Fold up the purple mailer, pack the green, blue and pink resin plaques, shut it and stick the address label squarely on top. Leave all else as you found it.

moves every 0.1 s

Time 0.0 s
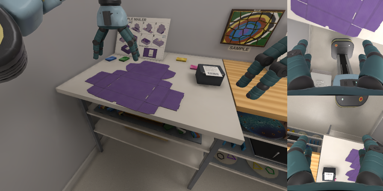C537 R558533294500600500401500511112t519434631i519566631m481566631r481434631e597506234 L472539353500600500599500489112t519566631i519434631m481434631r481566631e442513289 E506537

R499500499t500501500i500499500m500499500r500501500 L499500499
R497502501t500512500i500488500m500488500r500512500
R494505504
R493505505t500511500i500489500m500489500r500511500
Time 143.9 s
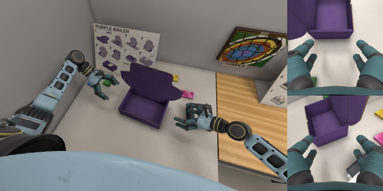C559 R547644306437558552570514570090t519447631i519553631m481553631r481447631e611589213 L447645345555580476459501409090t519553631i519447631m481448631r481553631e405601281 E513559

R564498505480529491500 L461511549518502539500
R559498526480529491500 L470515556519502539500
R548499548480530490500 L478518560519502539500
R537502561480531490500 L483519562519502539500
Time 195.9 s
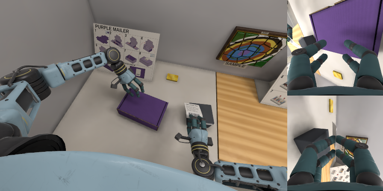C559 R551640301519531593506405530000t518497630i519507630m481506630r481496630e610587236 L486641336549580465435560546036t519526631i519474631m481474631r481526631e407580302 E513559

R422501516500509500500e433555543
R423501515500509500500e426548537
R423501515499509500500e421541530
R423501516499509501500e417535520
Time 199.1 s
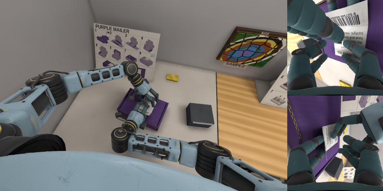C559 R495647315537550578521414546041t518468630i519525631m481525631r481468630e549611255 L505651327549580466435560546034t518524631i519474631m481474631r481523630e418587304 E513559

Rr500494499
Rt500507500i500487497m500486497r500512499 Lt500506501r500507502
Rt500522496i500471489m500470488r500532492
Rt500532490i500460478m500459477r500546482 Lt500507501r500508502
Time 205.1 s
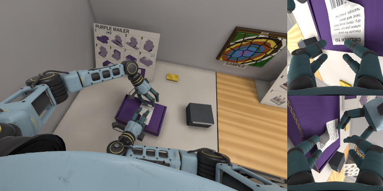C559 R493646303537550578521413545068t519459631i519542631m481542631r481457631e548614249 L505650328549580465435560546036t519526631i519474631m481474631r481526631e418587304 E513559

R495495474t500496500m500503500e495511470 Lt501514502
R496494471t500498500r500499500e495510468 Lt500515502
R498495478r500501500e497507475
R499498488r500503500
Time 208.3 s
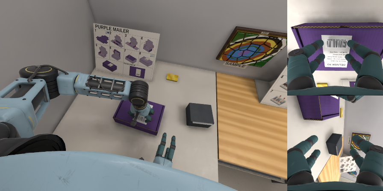C559 R519643273531538587513407535071t519456631i519544631m481544631r481456631e576615210 L490648308504600501406504533052t518535631i519467631m481466631r481534631e415581306 E513559

L439472532492500482500t500504500i500495500m500495500
L428481537491501480500
L424488538491501479500
L424491538492500479500
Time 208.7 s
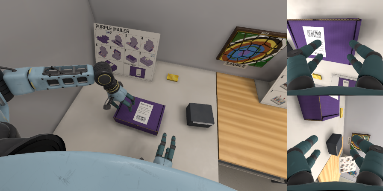C559 R519643273531538587513407535071t519456631i519544631m481544631r481456631e577615211 L469642320527596490410529532057t518537631i519463631m481463631r481537631e391570294 E513559

L424492539492499479500
L429492537493500480500
L449494526495500485500
L473496513
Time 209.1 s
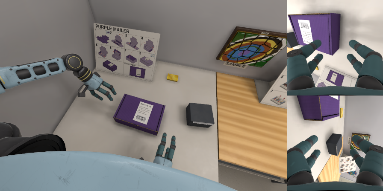C559 R520643273531538587513407535071t519456631i519544631m481544631r481456631e577615211 L447640331547587483418550529058t518537631i519463631m481463631r481537631e381563283 E513559

hold
hold
hold
hold
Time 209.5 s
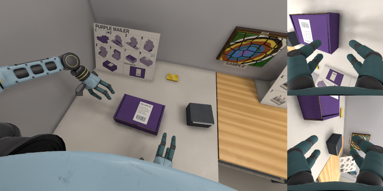C559 R519643273531538587513407535071t519456631i519544631m481544631r481456631e577615211 L446639332548586483419550529058t518537631i519463631m481463631r481537631e380563282 E513559

hold
hold
L502500498
hold
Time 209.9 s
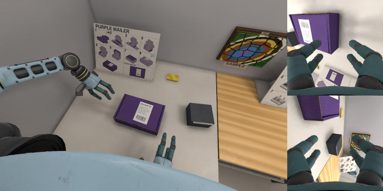C559 R519643273531538587513407535071t519456631i519544631m481544631r481456631e577615211 L446640332547586483419550529058t518537631i519463631m481463631r481537631e381563282 E513559

hold
L501499499
hold
hold
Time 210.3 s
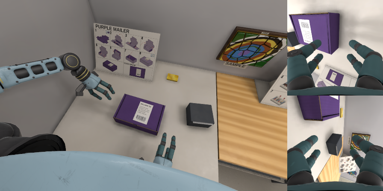C559 R519643273531538587513407535071t519456631i519544631m481544631r481456631e577615211 L446640332547586483419550529058t518537631i519463631m481463631r481537631e380563282 E513559

hold
hold
hold
hold
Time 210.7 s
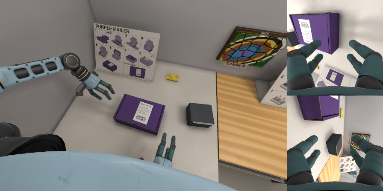C559 R519643273531538587513407535071t519456631i519544631m481544631r481456631e577615211 L446640332547586483419550529058t518537631i519463631m481463631r481537631e380563282 E513559

done
